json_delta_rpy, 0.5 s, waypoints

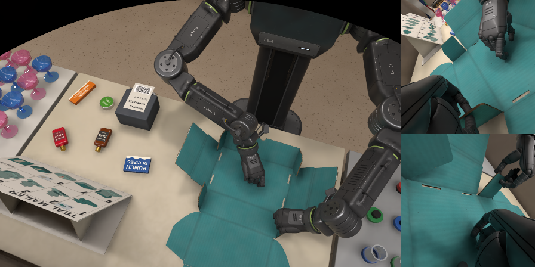R 509 20 0, 2 1 -100, 77 64 2, 25, tips 13 14 90, 13 65 91, 6 37 62, -9 34 56, -18 33 50. L 640 140 58, 0 6 -100, -12 99 6, 0, tips 15 -30 90, 16 -43 91, 5 -36 60, -8 -34 53, -18 -33 48. Base. Camera 904 -6 942, -45 -18 -87, -34 94 -2

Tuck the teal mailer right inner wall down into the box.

{"right": {"position": {"x": -0.5, "y": -0.2, "z": -7.0}, "rotation": {"roll": -0.1, "pitch": 0.1, "yaw": 0.0}, "grip": 0.33, "thumb": {"thumb_x": 2.0, "thumb_y": -2.0, "thumb_z": 1.0}, "index": {"index_x": -0.9, "index_y": 1.0, "index_z": 1.0}, "middle": {"middle_x": 0.0, "middle_y": 0.1, "middle_z": -0.6}, "ring": {"ring_x": 0.0, "ring_y": 0.0, "ring_z": 0.1}, "little": {"little_x": 0.2, "little_y": 0.2, "little_z": -0.3}}, "left": {"position": {"x": -16.6, "y": -8.6, "z": 7.5}, "rotation": {"roll": 6.5, "pitch": -17.5, "yaw": -4.2}, "thumb": {"thumb_x": 2.5, "thumb_y": -16.0, "thumb_z": -9.0}, "index": {"index_x": 3.8, "index_y": 15.9, "index_z": -11.9}, "middle": {"middle_x": 0.0, "middle_y": 0.0, "middle_z": -4.4}, "ring": {"ring_x": 0.0, "ring_y": 0.0, "ring_z": -2.9}, "little": {"little_x": 0.3, "little_y": -0.7, "little_z": -3.5}}, "base": {"forward": -0.1, "left": 0.0, "turn_left": 0.0}}
